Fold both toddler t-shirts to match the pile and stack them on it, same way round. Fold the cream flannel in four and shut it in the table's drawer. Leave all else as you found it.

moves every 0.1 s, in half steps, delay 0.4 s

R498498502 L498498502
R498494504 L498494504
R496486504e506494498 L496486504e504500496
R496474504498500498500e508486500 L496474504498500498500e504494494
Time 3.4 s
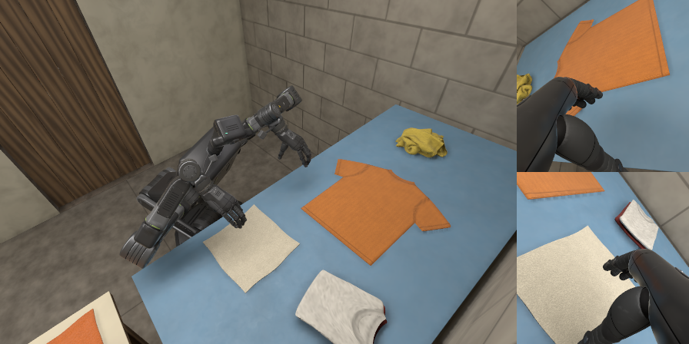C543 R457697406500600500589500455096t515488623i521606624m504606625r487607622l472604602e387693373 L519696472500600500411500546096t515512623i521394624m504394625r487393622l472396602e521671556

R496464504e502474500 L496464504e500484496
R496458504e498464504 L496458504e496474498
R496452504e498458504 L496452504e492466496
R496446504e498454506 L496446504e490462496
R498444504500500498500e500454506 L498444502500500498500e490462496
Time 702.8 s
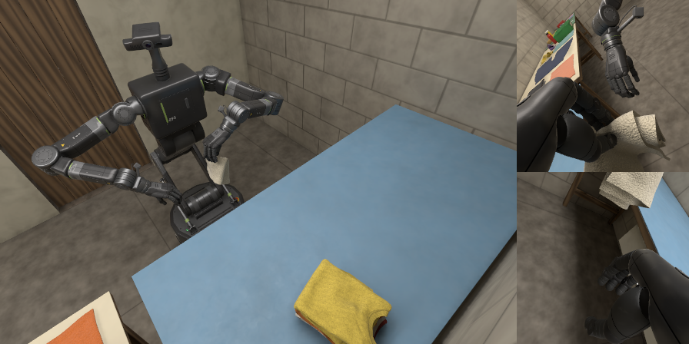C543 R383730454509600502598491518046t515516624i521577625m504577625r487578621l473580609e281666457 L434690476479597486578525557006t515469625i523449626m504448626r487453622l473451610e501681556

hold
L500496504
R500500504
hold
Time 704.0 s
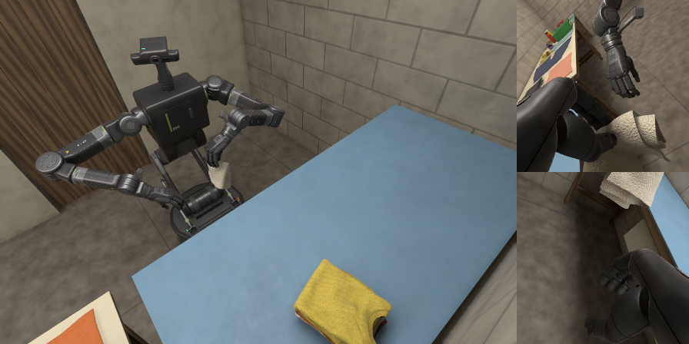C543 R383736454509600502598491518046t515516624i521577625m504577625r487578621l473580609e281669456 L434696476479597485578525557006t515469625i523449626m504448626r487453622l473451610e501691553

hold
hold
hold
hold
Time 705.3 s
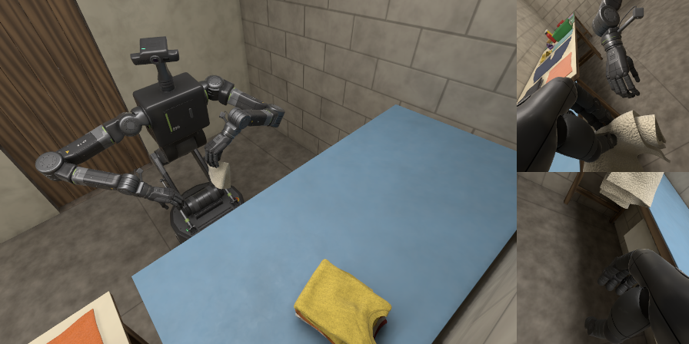C543 R383736454509600502598491518046t515516624i521577625m504577625r487578621l473580609e281669456 L434696476479597485578525557006t515469625i523449626m504448626r487453622l473451610e501691553

hold
Re500494498
hold
Rt500501500m500499500r500499500l500499500
R504498502500502498500t500504500i500499500
R508498498498506494500t500501500i501500500
R512498496498512490500i500499500
R514498494498514488500
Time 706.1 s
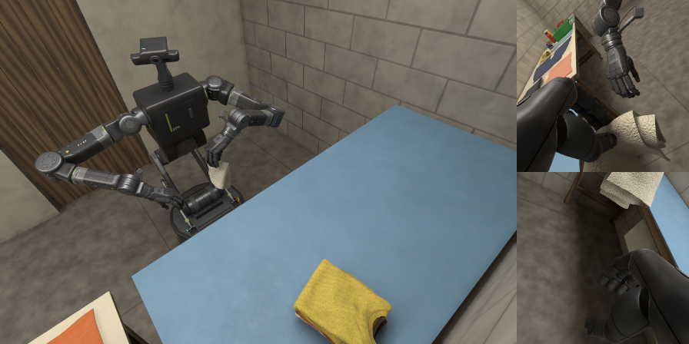C543 R383736454509600502598491518046t515516624i521577625m504577625r487578621l473580609e282669456 L434696476479597485578525557006t515469625i523449626m504448626r487453622l473451610e501691553

R518498493498516486500
R520500493498518486500
R520500493498518484500
R522500491497520482500
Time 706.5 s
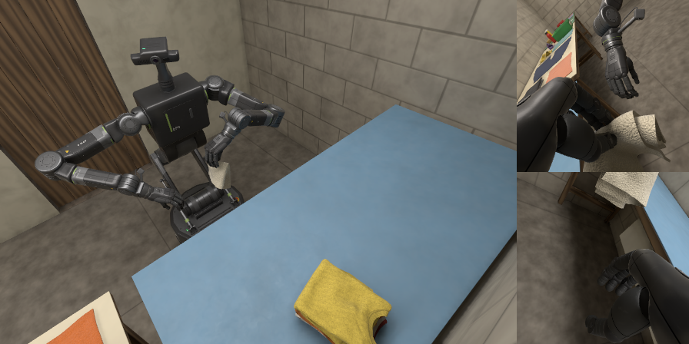C543 R385736453515599500598486511044t515518624i521576625m504576625r487577621l472579609e281668456 L434696476479597485578525557006t515469625i523449626m504448626r487453622l473451610e501691553

R524500491497522482500e504504496
R526500493497522480500e504514498
R528498491495522478500e502526502
R528502493497524478500e500548510
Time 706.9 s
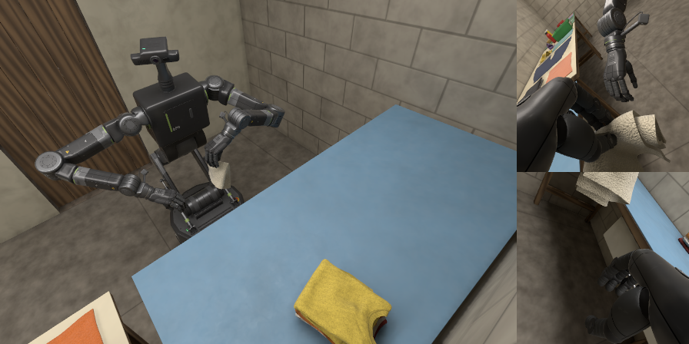C543 R389736450525597496597475499044t515517624i521576625m504576625r487577621l472579609e281669457 L434696476479597485578525557006t515469625i523449626m504448626r487453622l473451610e501691553

R530500491495526478500
R530500489495528478500
R530502489495528476500
R532502489495528476500
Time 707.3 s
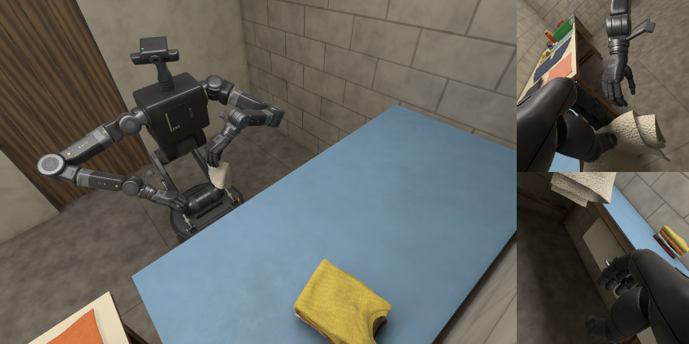C543 R394737448535593491592464487044t515517624i521576625m504576625r487577621l472579609e282674457 L434696476479597485578525557006t515469625i523449626m504448626r487453622l473451610e501691553

R532504491493528476500
R532502491491526478500
R530504493489524480500e526602565
R532506493487522480500e532598571
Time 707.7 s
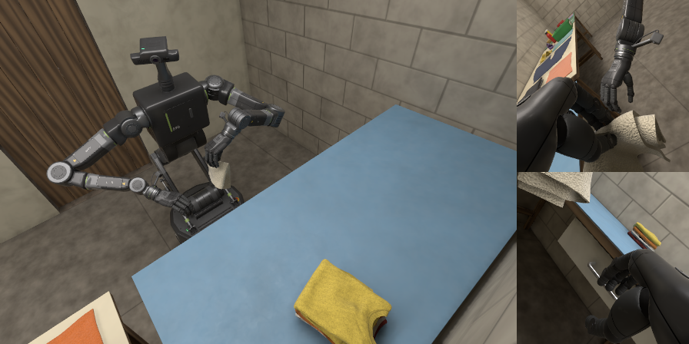C543 R400737446547586481582450472044t515517624i521576625m504576625r487577621l472579609e282691463 L434696476479597485578525557006t515469625i523449626m504448626r487453622l473451610e501691553

R532508493485522480500
R532508493485522482500 L500498502
R530508495486520484500
R530510497486520484500
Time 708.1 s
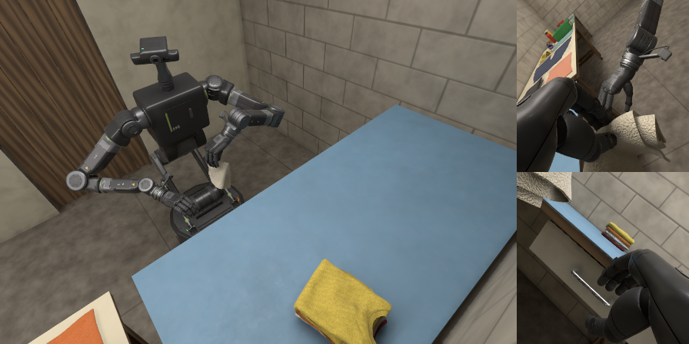C543 R408738443555576466566435462044t515517624i521576625m504576625r487577621l472579609e287712476 L434696476479597485578525557006t515469625i523449626m504448626r487453622l473451610e501691553

R528510495486520484500
R528510497488518484500
R526510497490516486500e577546602
R524510497490516486500e573532586
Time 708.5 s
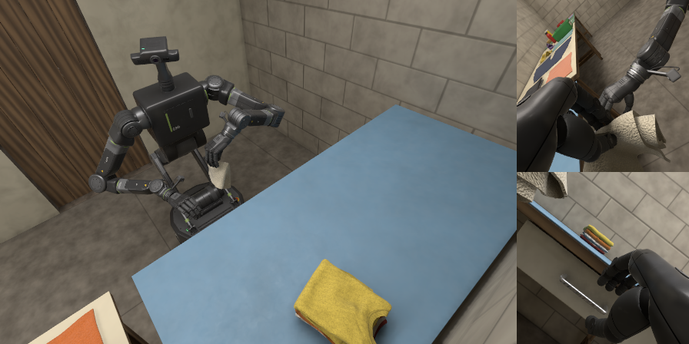C543 R413739441557567453554426460044t515517624i521576625m504576625r487577621l472579609e297729494 L434696476479597485578525557006t515469625i523449626m504448626r487453622l473451610e501691553

R520510495490516488500e560522558
R518508495492514490500e545514533
R518506497492510490500e528508503
R516504498492508492500e513504484
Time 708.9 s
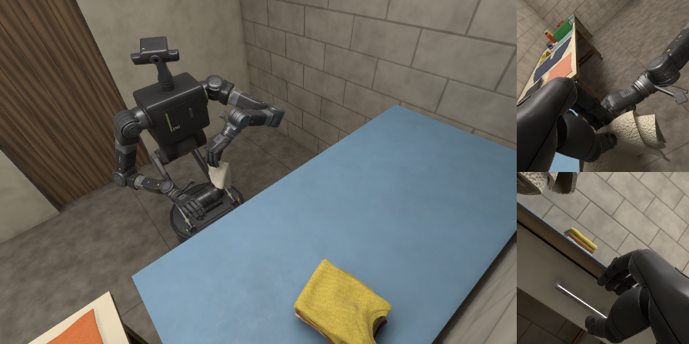C543 R418741439557557440541418460044t515517624i521576625m504576625r487577621l472579609e312738514 L434696477479597485578526557006t515469625i523449626m504448626r487453622l473451610e501691553

R510502500494506494500e503502480
hold
hold
hold
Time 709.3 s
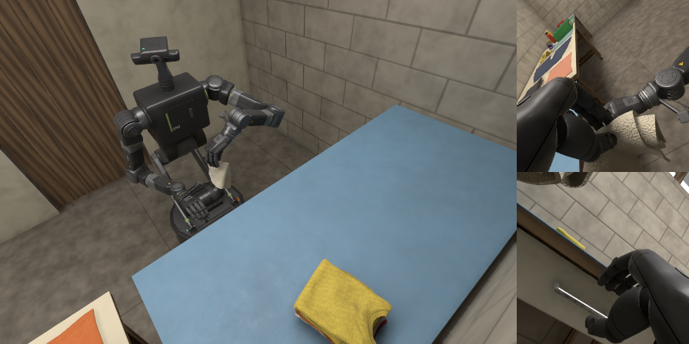C543 R422743438555549432531413462044t515517624i521576625m504576625r487577621l472579609e319740517 L434696477479597485578526557006t515469625i523449626m504448626r487453622l473451610e501691553

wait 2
R498500500
R496500498
hold
R498498500
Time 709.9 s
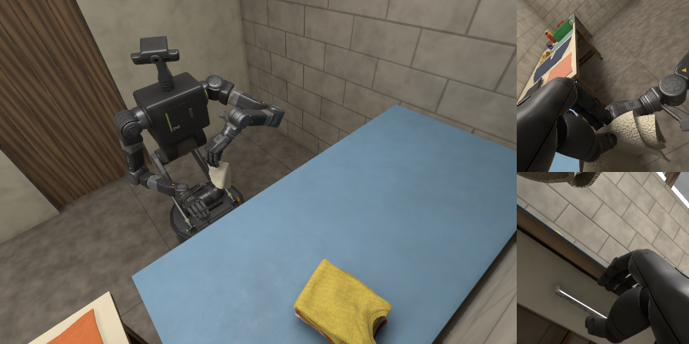C543 R423743438555547430529412463044t515517624i521576625m504576625r487577621l472579609e319741515 L434696477479597485578526557006t515469625i523449626m504448626r487453622l473451610e501691553

hold
hold
R500498500t500504500i500497500m500496500r500496500l500495500
R504500496t500505500i500496500m500495500r500495500
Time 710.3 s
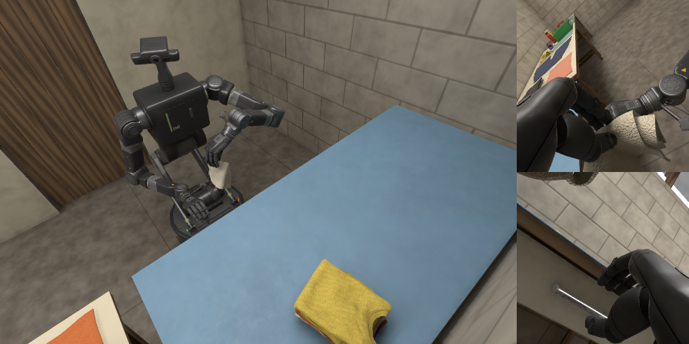C543 R422743438555547430529412463044t515517624i521576625m504576625r487577621l472579609e318740515 L434696477479597485578526557006t515469625i523449626m504448626r487453622l473451610e501691553

R506502494i500496500
R508504492i500499500m500499500l500498500
R506504492t500499500m500499500
R506504492t500502500i500499500
R506502492t500508498i500496499m500497499
R508502492t500501500i500499500m499500500
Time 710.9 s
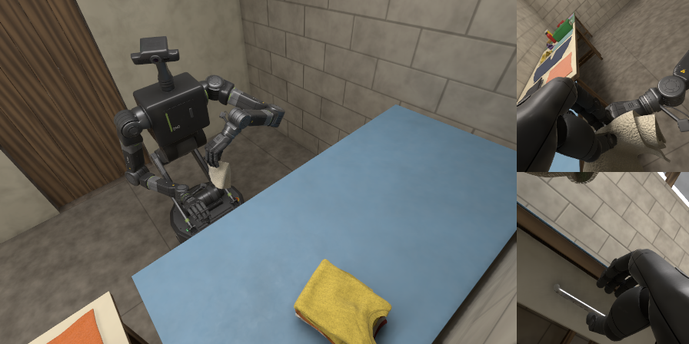C543 R423744437555547430529412463035t515522624i521572625m504572625r487572621l472574609e319741514 L434696476479597485578526557006t515469625i523449626m504448626r487453622l473451610e501691553

R508504492
R506504494m500501501
R506504492
R506504492
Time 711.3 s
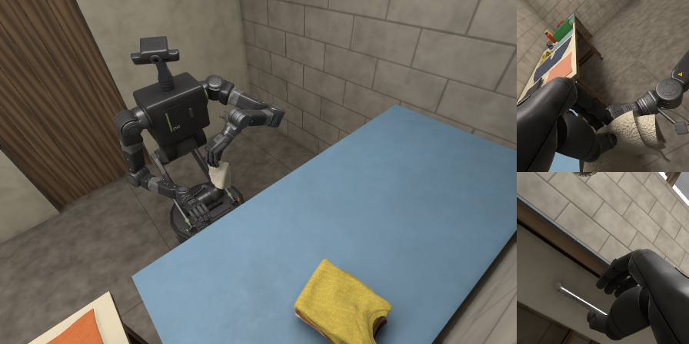C543 R425745435554547430529412463029t515526623i521570625m504570625r487572621l472573609e321741512 L434696476479597485578526557006t515469625i523449626m504448626r487453622l473451610e501691553

R506504492
R506502492
R508502492
R508504492
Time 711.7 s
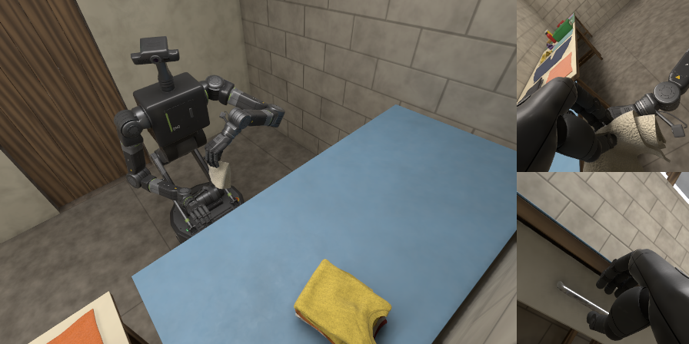C543 R426746433555547430529412463033t515523624i521571625m504571626r487572621l472573609e322741510 L434696476479597485578526557006t515469625i523449626m504448626r487453622l473451610e501691553

R506504494
R506502492
R506502492
R506504492
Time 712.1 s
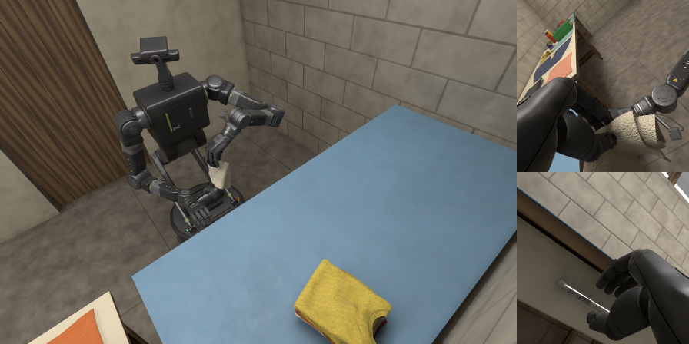C543 R428747431555547431529412463033t515523624i521571625m504571626r487572621l472573609e324742508 L434696476479597485578526557006t515469625i523449626m504448626r487453622l473451610e501691553

R506504492
R506504492
R506504492
R506504492
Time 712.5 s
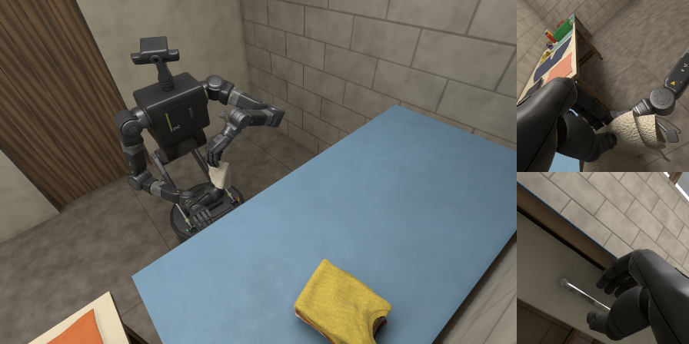C543 R429748430555547430529412463033t515523624i521571625m504571626r487572621l472573609e325742506 L434696476479597485578526557006t515469625i523449626m504448626r487453622l473451610e501691553

R506502492
R508502492
R508504494
R506502496
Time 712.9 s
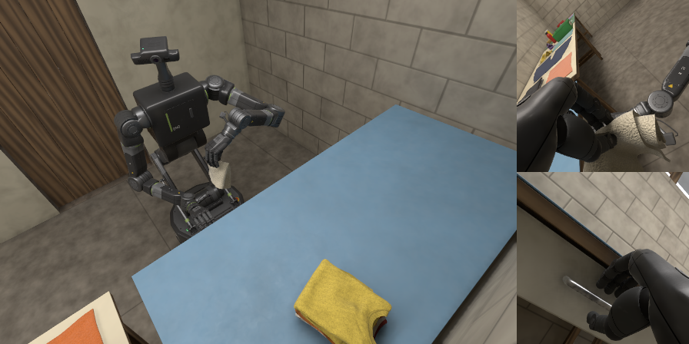C543 R430749428555547430529412463033t515523624i521571625m504571626r487572621l472573609e326742504 L434696476479597485578526557006t515469625i523449626m504448626r487453622l473451610e501691553

R502500498
hold
hold
Rt500502500i500499500m500497499r500498500l500497500
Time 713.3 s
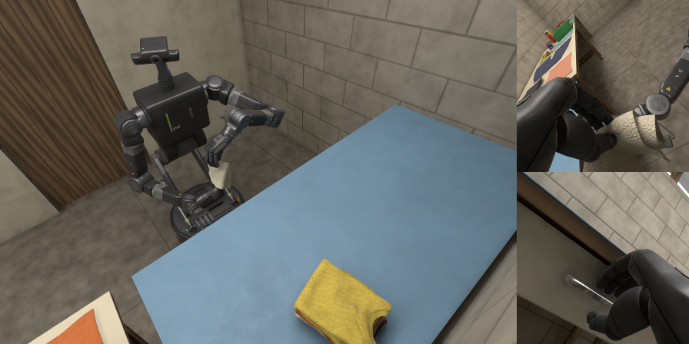C543 R432750426555547430529412463033t515523624i521571625m504571626r487572621l472573609e328742502 L434696476479597485578526557006t515469625i523449626m504448626r487453622l473451610e501691553

Rt500505500i500496500m500494499r500496500l500495500
Rr500496500l500495500
Rt500504500i500496500m500495500r500496500l500495500
Rt500504500i500496500m500496500r500496500l500495500
Rt500504500i500496500m500496500r500496500l500495500
Rt500504500i500496500m500496500r500496500l500495500
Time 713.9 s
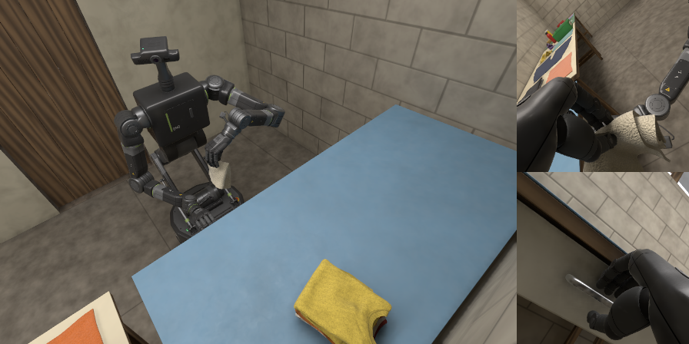C543 R432750426555547430529412463027t515526624i521569625m504567625r488569621l472570609e328742502 L434696476479597485578526557006t515469625i523449626m504448626r487453622l473451610e501691553

Rt500504500i500496500m500496500r500496500l500495500
Rt500504500i500496500m500496500r500496500l500495500
Rt500504500i500496500m500496500r500496500l500495500
Rt500504500i500496500m500496500r500496500l501495500
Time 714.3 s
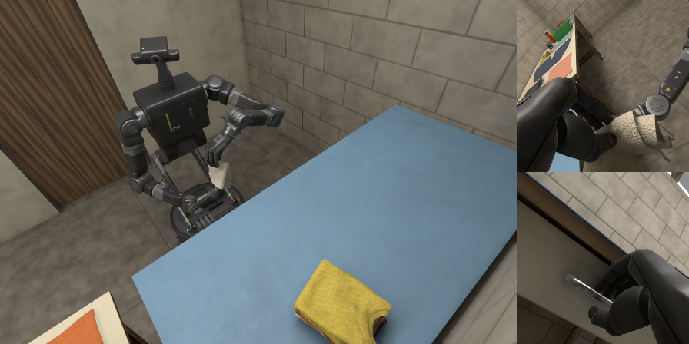C543 R432750426555547430529412463017t515531624i521564625m504562625r488564621l472564609e328742502 L434696476479597485578526557006t515469625i523449626m504448626r487453622l473451610e501691553

Rt500504500i500496500m500496500r500496500l501495500
Rt500504500i500496500m500495500r500496500
Rt500504500i500495500m500495500r500496500l500501500
Rt499500500i500495500m500497500r500495500l500501500
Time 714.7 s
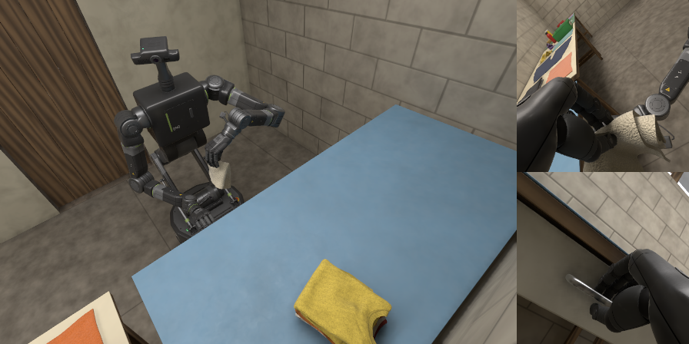C543 R432750426555547430529412463008t515535624i521559625m504557625r488559621l472557609e328742502 L434696476479597485578526557006t515469625i523449626m504448626r487453622l473451610e501691553

Rt500504499i500498500m500499500r500494500l500499500
Rt501515494i500495497m500498498r500498499l500499500
Rt503525489i499490495m500495497r501496498l501498499
Rt503528487i499488494m500494497r501495498l501497499
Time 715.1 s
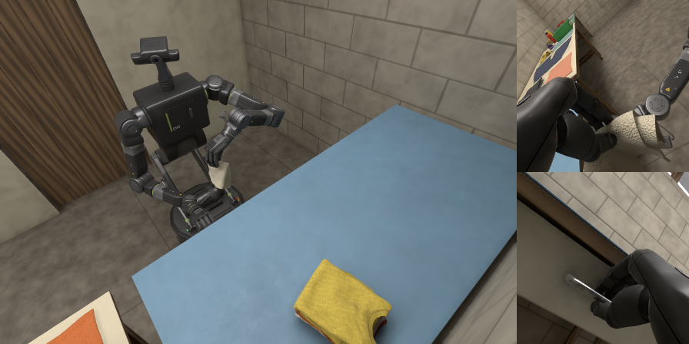C543 R432750426554547430529412463000t515538625i521554625m504551625r487555622l472556609e328742502 L434696476479597485578526557006t515469625i523449626m504448626r487453622l473451610e501691553

Rt503525488r501496498
R498496502502500498500r501496498l501497499
Rm501496498r501496498
hold
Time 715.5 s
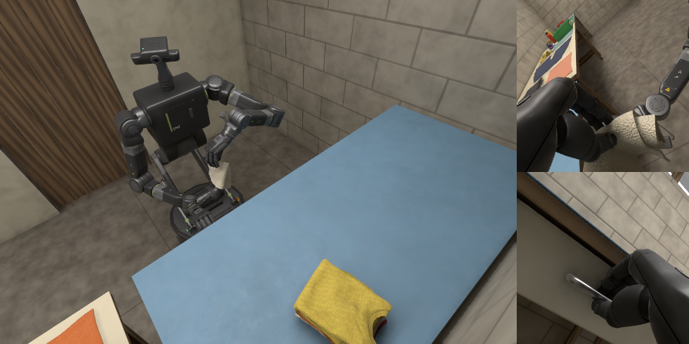C543 R432751426554547430530412463000t515541623i520552624m504549624r487553622l472556609e328742502 L434696476479597485578526557006t515469625i523449626m504448626r487453622l473451610e501691553

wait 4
R496494504t503525488r500497499l500498500
R494494508
R490494510
R488496512
R488496514
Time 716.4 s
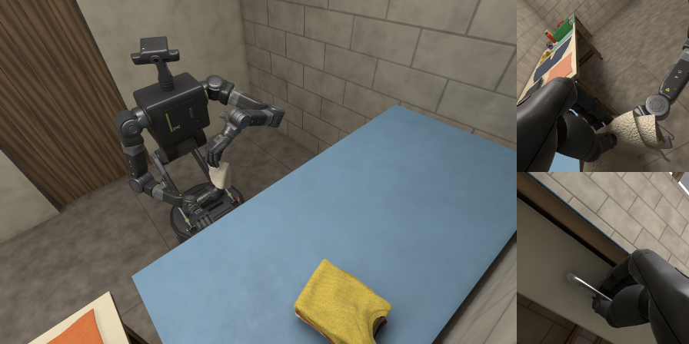C543 R432751426555547431529412463000t515542623i520551624m504549624r488552622l472556609e328742502 L434696476479597485578526557006t515469625i523449626m504448626r487453622l473451610e501691553

R488494512
R488494512
R490496512
R490496512
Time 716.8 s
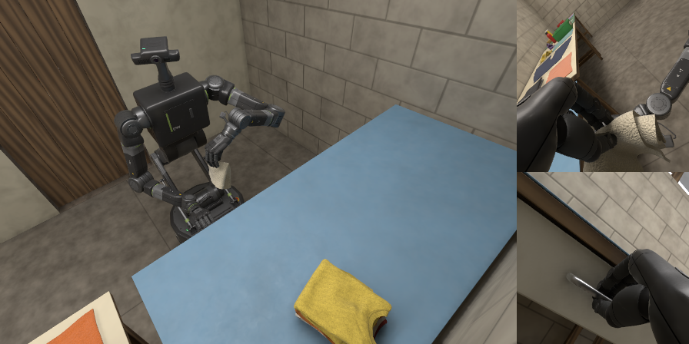C543 R431751427555547431529412463000t515542623i520551624m504549624r487553622l472556610e326742503 L434696476479597485578526557006t515469625i523449626m504448626r487453622l473451610e501691553

R488494512
R488494514
R488494514
R490496512
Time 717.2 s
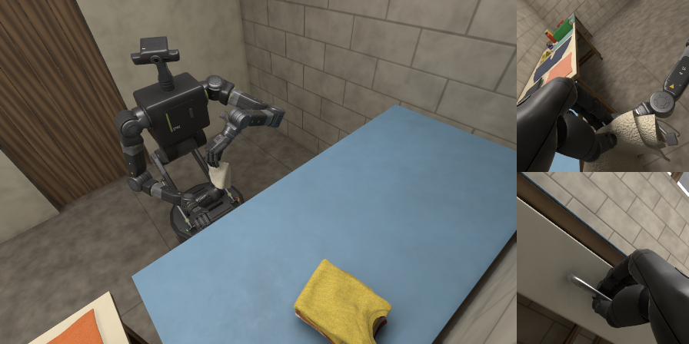C543 R429751429554547431529412463000t515542623i520551624m504549624r487553622l472556610e325742505 L434696476479597485578526557006t515469625i523449626m504448626r487453622l473451610e501691553

R490496512
R490494512
R488494514
R488494514
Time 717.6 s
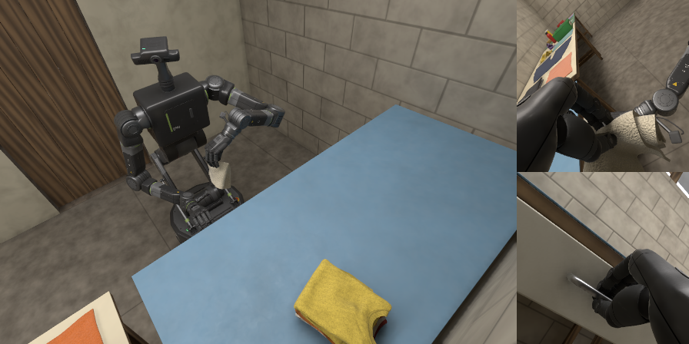C543 R428751431554547431529412463000t515542623i520551624m504549624r487553622l472556610e323741506 L434696476479597485578526557006t515469625i523449626m504448626r487453622l473451610e501691553

R488496514
R490496514
R490494512
R490494512
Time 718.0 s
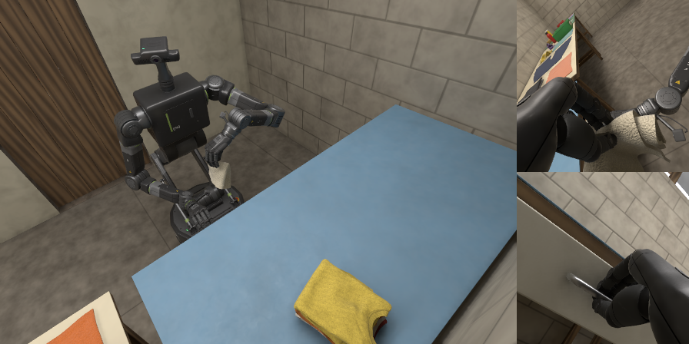C543 R426751433554547431529412463000t515542623i520551624m504549624r487553622l472556610e321741507 L434696476479597485578526557006t515469625i523449626m504448626r487453622l473451610e501691553

R490494512
R490496514
R488496514
R488494514
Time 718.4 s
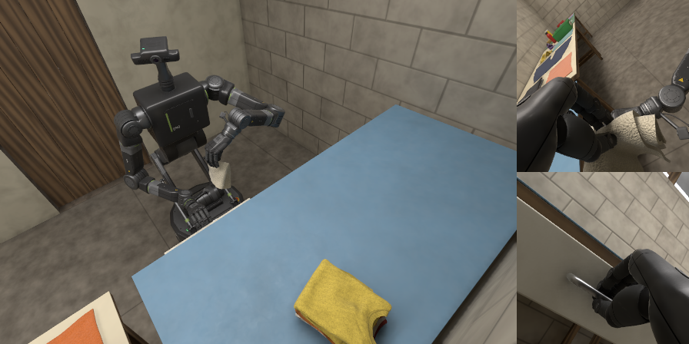C543 R425751435554547431529412463000t515542623i520551624m504549624r487553622l472556610e319741508 L434696476479597485578526557006t515469625i523449626m504448626r487453622l473451610e501691553

R490494514
R490494514
R490496514
R490496514
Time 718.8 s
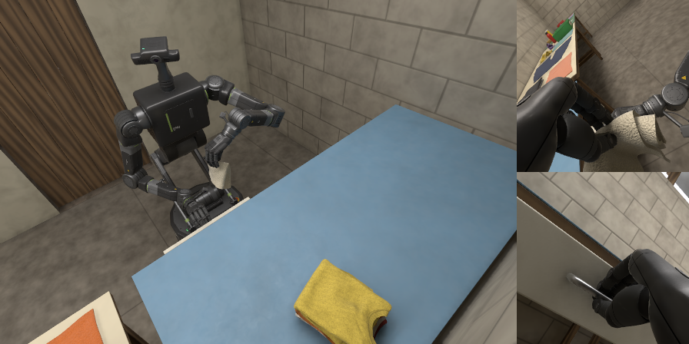C543 R423751437554547431529412463000t515542623i520551624m504549624r487553622l472556610e317740509 L434696476479597485578526557006t515469625i523449626m504448626r487453622l473451610e501691553

R490494514
R490494514
R490494514
R490494514
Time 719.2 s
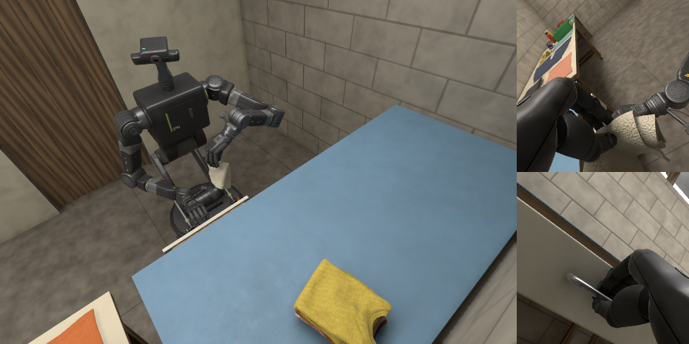C543 R422751439554547431529412463000t515542623i520551624m504549624r487553622l472556610e315739510 L434696476479597485578526557006t515469625i523449626m504448626r487453622l473451610e501691553

R490494514
R490494514
R490494514
R490494514
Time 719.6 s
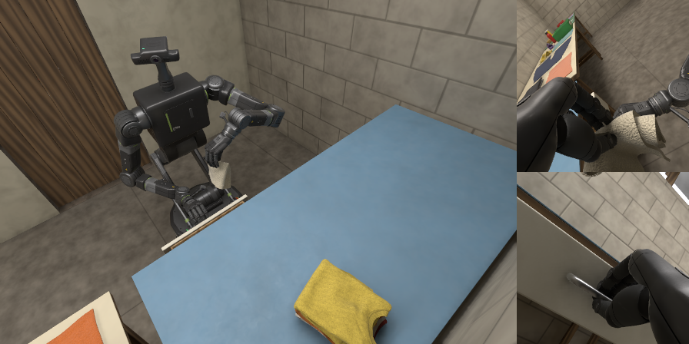C543 R420751441554547431529412463000t515542623i520551624m504549624r487553622l472556610e313739512 L434696476479597485578526557006t515469625i523449626m504448626r487453622l473451610e501691553

R490494514
R490494514
R490494514
R490494514
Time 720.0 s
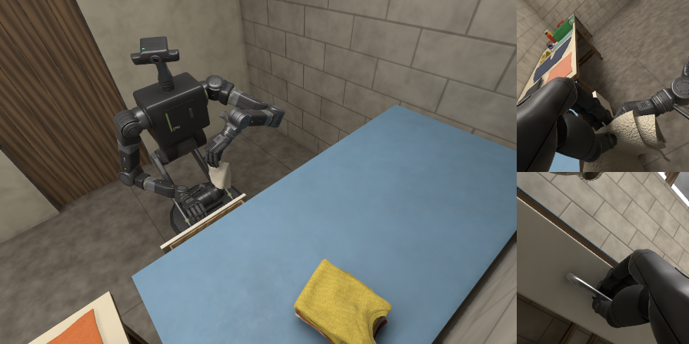C543 R419751443554547431529412463000t515542623i520551624m504549624r487553622l472556610e312738512 L434696476479597485578526557006t515469625i523449626m504448626r487453622l473451610e501691553

R490494514
R491494516
R491496516
R491494516
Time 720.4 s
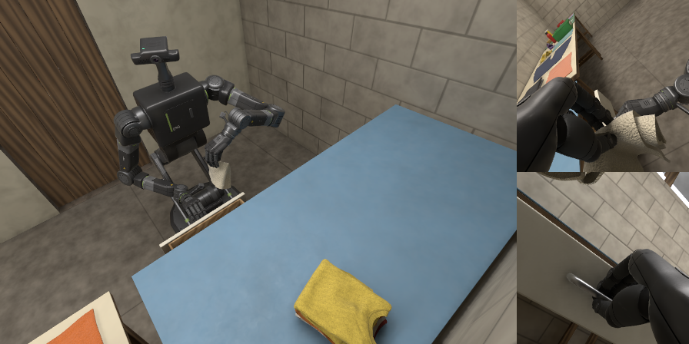C543 R417751445554547431529412463000t515542623i520551624m504549624r487553622l472556610e310737513 L434696476479597485578526557006t515469625i523449626m504448626r487453622l473451610e501691553

R490494514
R490494514
R490494514
R490494514
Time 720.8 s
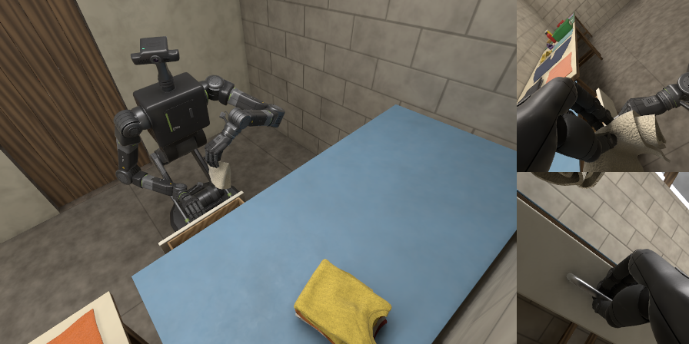C543 R415751447554547431529412463000t515542623i520551624m504549624r487553622l472556610e308737514 L434696476479597485578526557006t515469625i523449626m504448626r487453622l473451610e501691553

R490494514
R490494514
R490494514
R490494514
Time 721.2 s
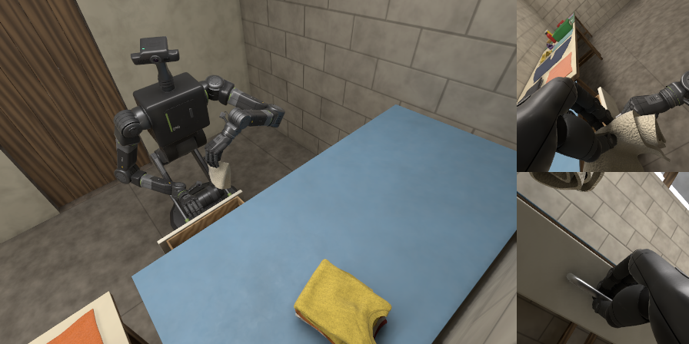C543 R414751449554547431529412463000t515542623i520551624m504549624r487553622l472556610e306736515 L434696476479597485578526557006t515469625i523449626m504448626r487453622l473451610e501691553

R490494514
R491494516
R490494514
R492494514
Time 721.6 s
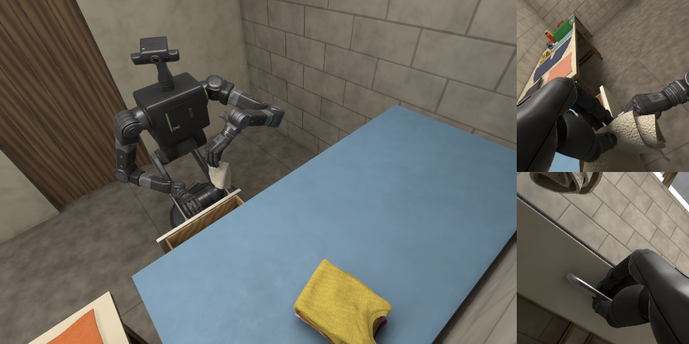C543 R412751451554547431529412463000t515542623i520551624m504549624r487553622l472556610e304735516 L434696476479597485578526557006t515469625i523449626m504448626r487453622l473451610e501691553

R492496514
R491496516
R491494516
R491494516
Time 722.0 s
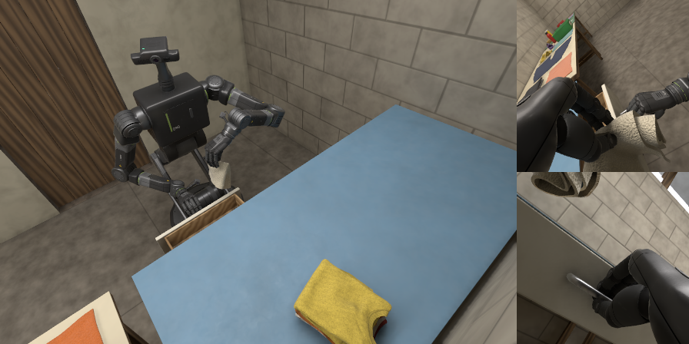C543 R411751453554547431529412463000t515542623i520551624m504549624r487553622l472556610e303734517 L434696476479597485578526557006t515469625i523449626m504448626r487453622l473451610e501691553

R492494514
R492494514
R492494514
R491494516
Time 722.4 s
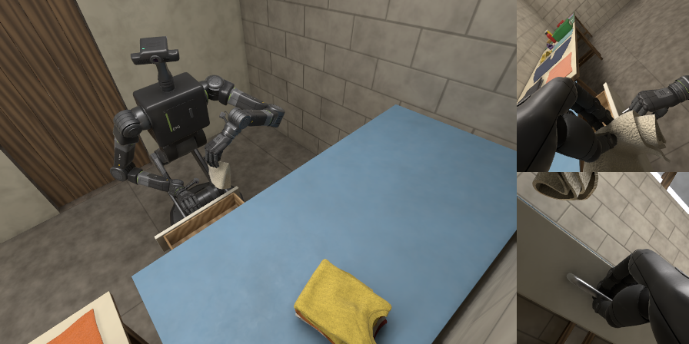C543 R409751455554547431529412463000t515542623i520551624m504549624r487553622l472556610e301733517 L434696476479597485578526557006t515469625i523449626m504448626r487453622l473451610e501691553

R491494516
R491494516
R492496514
R492496514
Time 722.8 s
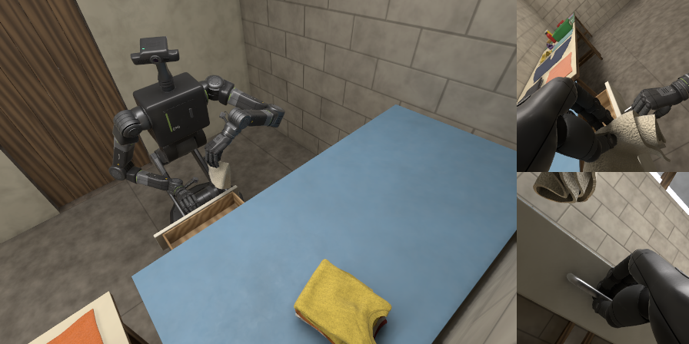C543 R408751457554547431529412463000t515542623i520551624m504549624r487553622l472556610e299732518 L434696476479597485578526557006t515469625i523449626m504448626r487453622l473451610e501691553

R492494516
R491494516
R491494516
R492494514
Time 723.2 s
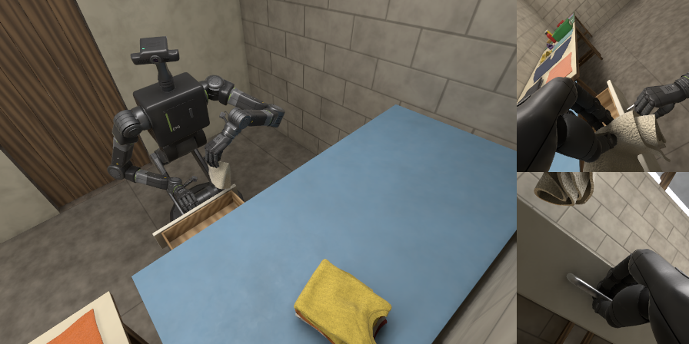C543 R406751459554547431529412463000t515542623i520551624m504549624r487553622l472556610e298731519 L434696476479597485578526557006t515469625i523449626m504448626r487453622l473451610e501691553

R492494514
R492494514
R491494516
R492494516
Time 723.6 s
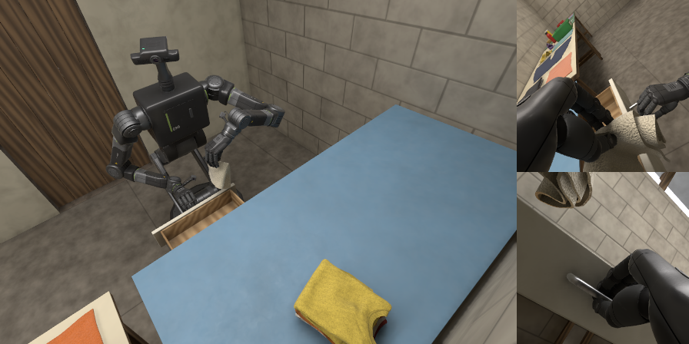C543 R404751461554547431529412463000t515542623i520551624m504549624r487553622l472556610e296730519 L434696476479597485578526557006t515469625i523449626m504448626r487453622l473451610e501691553

R492494516
R492496514
R492496516
R492494516
